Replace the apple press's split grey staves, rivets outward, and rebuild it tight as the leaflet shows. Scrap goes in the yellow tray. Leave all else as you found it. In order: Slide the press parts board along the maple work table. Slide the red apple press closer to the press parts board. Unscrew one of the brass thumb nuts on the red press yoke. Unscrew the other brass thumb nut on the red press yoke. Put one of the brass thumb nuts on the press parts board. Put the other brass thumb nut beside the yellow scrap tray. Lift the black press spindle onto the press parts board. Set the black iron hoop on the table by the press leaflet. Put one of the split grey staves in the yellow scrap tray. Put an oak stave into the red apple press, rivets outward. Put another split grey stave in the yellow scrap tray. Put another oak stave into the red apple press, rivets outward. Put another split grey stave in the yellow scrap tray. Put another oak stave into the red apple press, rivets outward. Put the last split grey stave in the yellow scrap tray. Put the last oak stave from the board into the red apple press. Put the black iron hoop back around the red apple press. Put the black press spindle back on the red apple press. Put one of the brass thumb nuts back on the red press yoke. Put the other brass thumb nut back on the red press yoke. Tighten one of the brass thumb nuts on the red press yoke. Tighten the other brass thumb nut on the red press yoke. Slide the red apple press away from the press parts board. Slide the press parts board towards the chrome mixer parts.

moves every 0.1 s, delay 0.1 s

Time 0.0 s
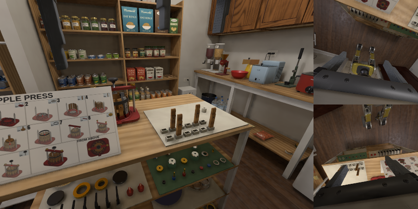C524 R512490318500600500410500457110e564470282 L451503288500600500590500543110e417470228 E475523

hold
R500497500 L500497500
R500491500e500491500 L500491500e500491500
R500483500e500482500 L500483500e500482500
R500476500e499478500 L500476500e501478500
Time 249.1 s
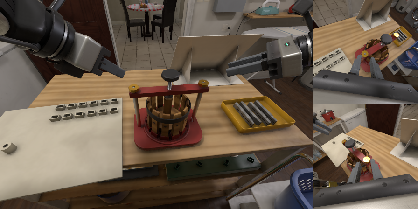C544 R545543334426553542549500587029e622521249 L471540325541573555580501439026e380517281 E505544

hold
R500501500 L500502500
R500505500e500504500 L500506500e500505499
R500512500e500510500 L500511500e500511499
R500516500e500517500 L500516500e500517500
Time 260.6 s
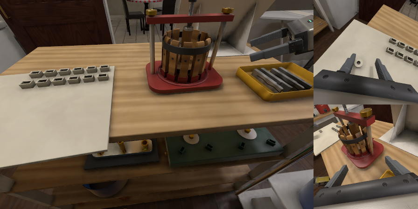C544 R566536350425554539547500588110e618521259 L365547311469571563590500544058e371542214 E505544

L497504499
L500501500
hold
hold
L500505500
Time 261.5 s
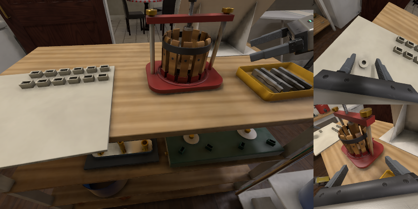C544 R566536350425554539547500588110e618521259 L363554310467571562589500546058e373543210 E505544

L500519499e504504493
L500514499e503502495
L500509500
hold
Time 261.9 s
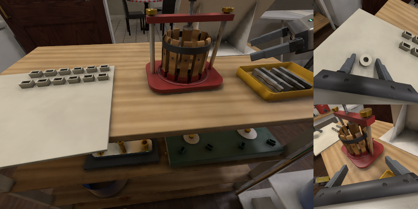C544 R566536350425554539547500588110e618521259 L363562310467571562588500547058e375544207 E505544

L500501500
L500500500500500500460
L500500500500500500460
L500500500500500500460
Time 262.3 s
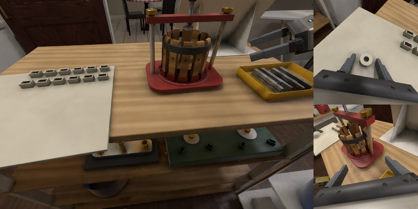C544 R565536350425554539547500588110e618521259 L363563310467571562589500547049e375545207 E505544

L501500500500500500490
L501500500500500500490
L501500500500500500490
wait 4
L501502500
L501503500
L501505500
L501506500
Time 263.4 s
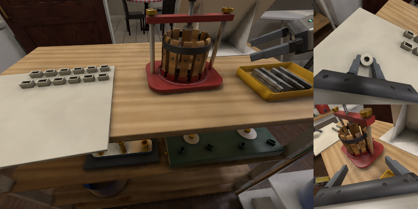C544 R565536350425553539547500588110e618521259 L362564310467570563588500547030e375545207 E505544

L501507502
L501507505
L502507509
L503507514
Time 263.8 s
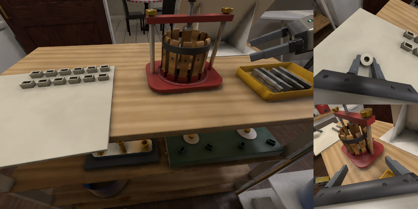C544 R565536350425553539547500588110e618521259 L362564311466570563588500548030e374544207 E505544

L503507517
L503507520e491496519
L504507523499501500500e491496523
L504507526499502500500e491494525
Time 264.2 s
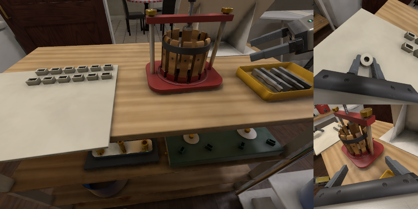C544 R565536350425553539547500588110e618521259 L363563317466570563588500547030e372542213 E505544

L504507526
L504507526
L504507526
L504507526498501499500
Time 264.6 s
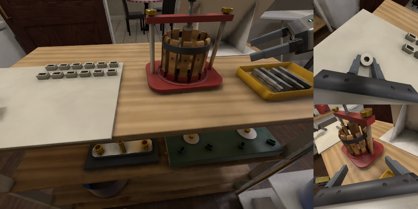C544 R565536350425553539547500588110e618521259 L365563327467570564589500546030e368539223 E505544

L503507526
L503507526
L504507526
L504507525498500499500
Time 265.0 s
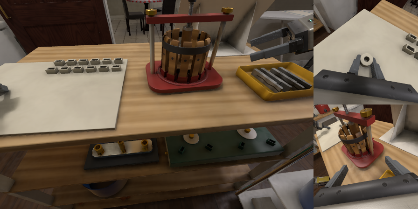C544 R565536350425553539547500588110e618521259 L366563336468570564589500545029e366535233 E505544

L503507525
L503507525499501500500
L503507526
L504507526
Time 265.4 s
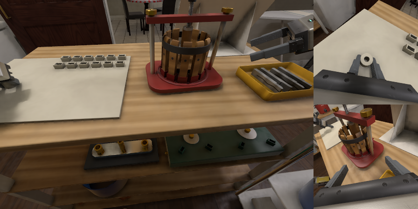C544 R565536350425553539547500588110e618521259 L368563348469570564590500544030e366531243 E505544

L503507526
L503507526499500500500
L503507526
L503507526
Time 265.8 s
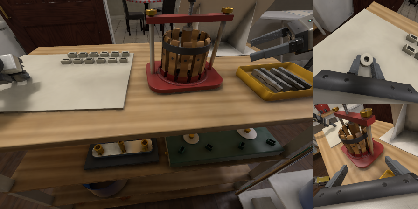C544 R565536350425553539547500588110e618521259 L370563358470570565591500542029e367527254 E505544

L503507526
L503507525499500500500e509490525
L503507525
L503507526
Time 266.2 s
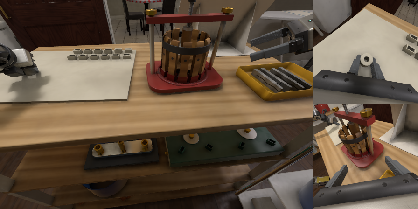C544 R565536350425553539547500588110e618521259 L371564369470570565591500542029e370524263 E505544

L503507526499500500500
L503507525
L503507523
L502507521
